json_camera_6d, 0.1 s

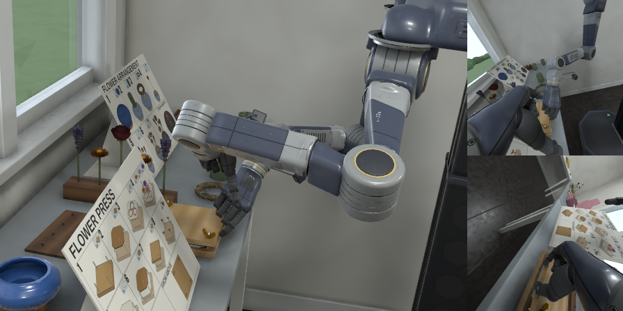R -18 163 1444, -52 77 37, -14 35 -92, 23, tips 16 21 124, 15 73 125, 6 44 74, -10 40 66, -22 39 60. L 0 47 1252, 28 79 54, 8 54 -83, 72, tips 15 12 123, 15 -106 124, 7 -44 74, -10 -40 66, -22 -39 60. Base. Camera 730, 9 -93 -37
{"right": {"position": [-0.018, 0.163, 1.444], "rotation": [0.844, 0.531, 0.077, -0.139, 0.355, -0.925], "gripper": 0.023, "thumb": [0.016, 0.021, 0.124], "index": [0.015, 0.073, 0.125], "middle": [0.006, 0.044, 0.074], "ring": [-0.010, 0.040, 0.066], "little": [-0.022, 0.039, 0.060]}, "left": {"position": [0.000, 0.047, 1.252], "rotation": [0.956, -0.279, -0.086, 0.084, 0.545, -0.834], "gripper": 0.072, "thumb": [0.015, 0.012, 0.123], "index": [0.015, -0.106, 0.124], "middle": [0.007, -0.044, 0.074], "ring": [-0.010, -0.040, 0.066], "little": [-0.022, -0.039, 0.060]}, "base": [0.000, 0.000, 0.000]}

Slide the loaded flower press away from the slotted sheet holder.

{"right": {"position": [-0.028, 0.162, 1.445], "rotation": [0.842, 0.534, 0.077, -0.139, 0.353, -0.925], "gripper": 0.023, "thumb": [0.012, 0.020, 0.124], "index": [0.015, 0.074, 0.125], "middle": [0.006, 0.044, 0.074], "ring": [-0.010, 0.040, 0.066], "little": [-0.021, 0.039, 0.059]}, "left": {"position": [-0.001, 0.047, 1.252], "rotation": [0.956, -0.280, -0.086, 0.084, 0.545, -0.834], "gripper": 0.072, "thumb": [0.015, 0.012, 0.123], "index": [0.015, -0.106, 0.124], "middle": [0.007, -0.044, 0.074], "ring": [-0.010, -0.040, 0.066], "little": [-0.021, -0.039, 0.060]}, "base": [0.000, 0.000, 0.000]}
